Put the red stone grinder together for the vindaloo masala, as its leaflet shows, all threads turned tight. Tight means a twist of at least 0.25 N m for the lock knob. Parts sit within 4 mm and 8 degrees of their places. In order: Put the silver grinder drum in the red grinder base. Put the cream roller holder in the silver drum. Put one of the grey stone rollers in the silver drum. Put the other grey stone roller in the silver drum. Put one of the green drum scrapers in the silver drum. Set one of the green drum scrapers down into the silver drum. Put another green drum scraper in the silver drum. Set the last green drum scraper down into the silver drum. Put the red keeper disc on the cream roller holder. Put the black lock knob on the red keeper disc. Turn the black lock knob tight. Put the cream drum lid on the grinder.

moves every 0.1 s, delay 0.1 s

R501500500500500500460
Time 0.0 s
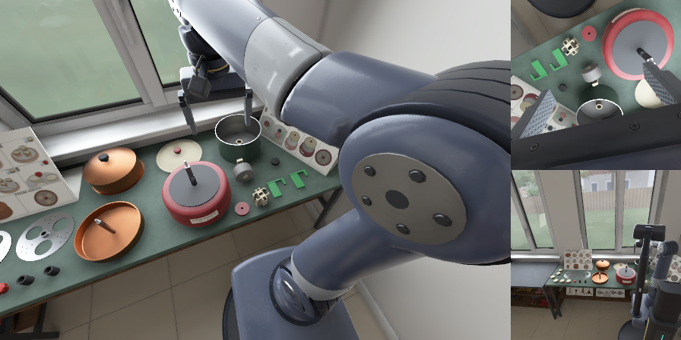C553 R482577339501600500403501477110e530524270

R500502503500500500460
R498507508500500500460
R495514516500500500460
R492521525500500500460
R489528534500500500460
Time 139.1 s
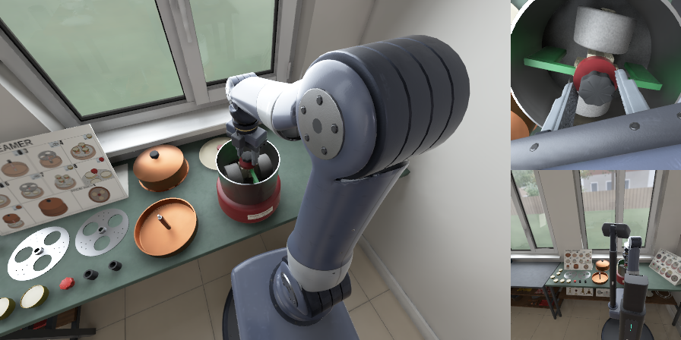C553 R495622354501600500589499455048e524526284

R501500500500449500500
R500500499500468501500
R500499499500488501500
R501499500500498500500
R501500500500501500476
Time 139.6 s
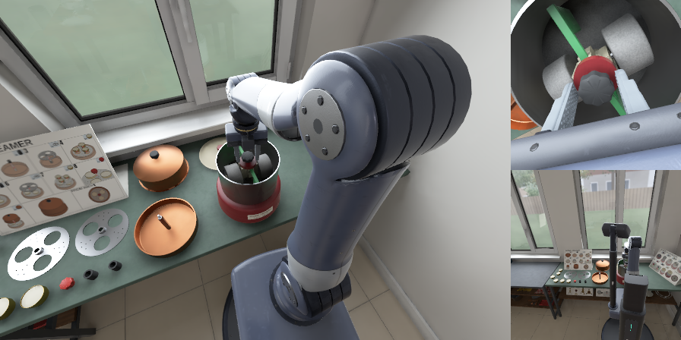C553 R495622354500600500599500513048e524526284

hold
R501500500500500500500
hold
hold
hold
R501499500500523500500
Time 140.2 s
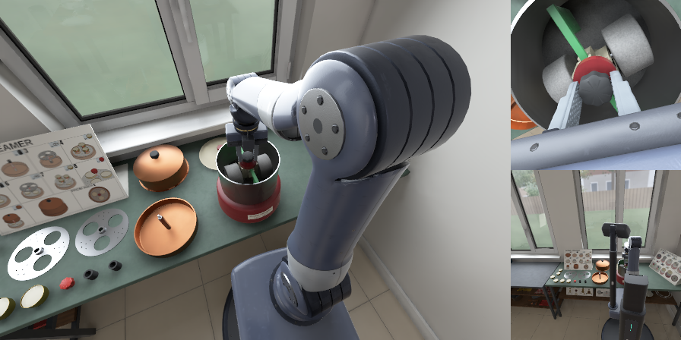C553 R495622354500600500599500513037e524526284

R501499500500546500500
R501499500500554500500
R501499500500554500500
R500499500500554500500
R500499500500555500500
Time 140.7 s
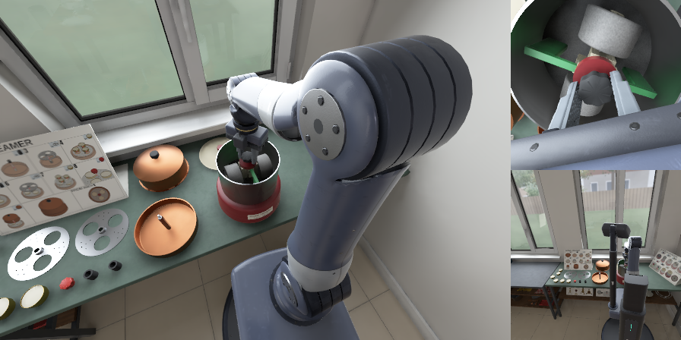C553 R495622354500600500581500442037e524526284

R500499500500555500500
R500499500500556500500
R500499500500555500500
R500499500500554500500
R500499500500554501500
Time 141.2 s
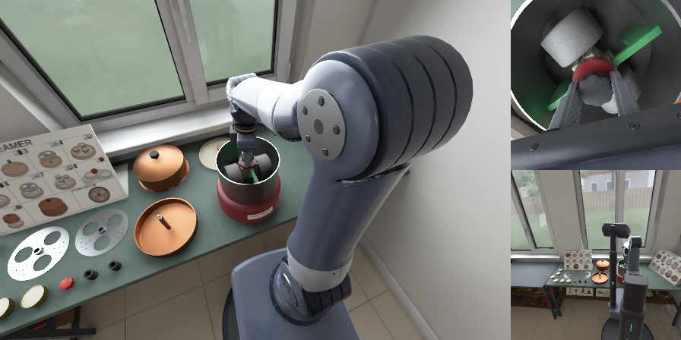C553 R495623354500600500491500400037e524526284

R500499500500555501500
R500499501500556501500
R500499501500555501500
R500499501500554501500
R500499501500555501500
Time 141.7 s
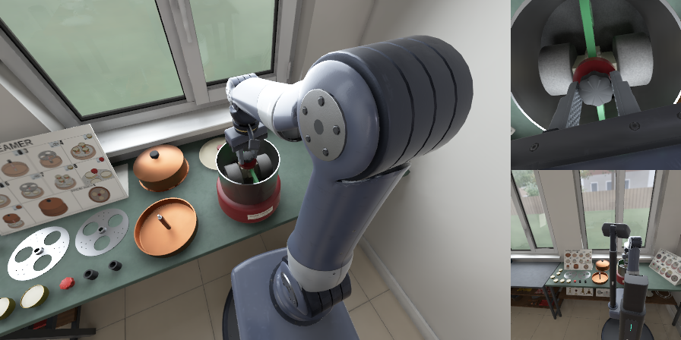C553 R495623354501600500410501457037e524526284

R500499501500554501500
R501499501500554501500
R501499501500555501500
R501499501500555501500
R501499501501555501500
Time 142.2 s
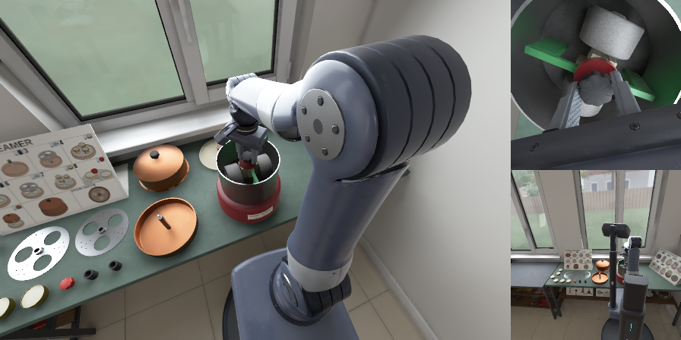C553 R495623354501600500423501564037e524526284

R501499501501555500500
R501499501501555500500
R501499501501554500500
R501499500501555500500
R501499500501556500500
